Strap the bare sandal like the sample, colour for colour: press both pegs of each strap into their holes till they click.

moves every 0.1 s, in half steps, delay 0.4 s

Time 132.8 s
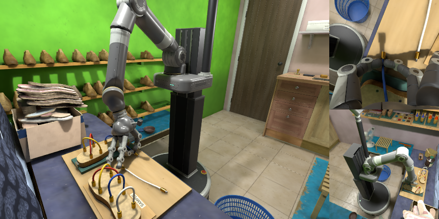C521 R468615416530594485455500411001t500484659i530624657m500508661r470625657e465459460

R500466500i500496504m500491495r500493506
R498468501t500505497i500496504m500491495r500494505
R498482501t500506496i500496503m500490494r500494505
Rm500489494r500495504
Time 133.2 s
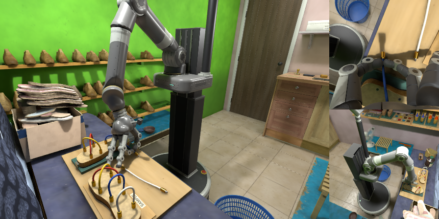C521 R468613416530594485455500411000t500485659i530624658m500507661r470623658e466458460

R500500500t500507496i500497502m500489493r500495503
Ri500495504m500488493r500497502
Rt500508495i500494504m500487492r500497502
Ri500495504r500497502
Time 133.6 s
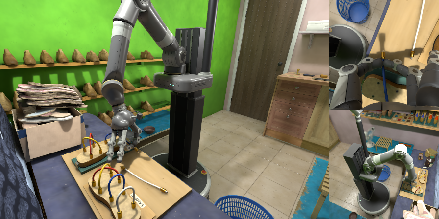C521 R468608417530594485455500411000t500485659i530618663m500507661r470616664e469453462

Rt500509495i500496502m500486492r500496502
Ri500496502m500485491r500496502
R500498500t500510494m500484490r500497502
R497488500500498503500i500496502r500498502
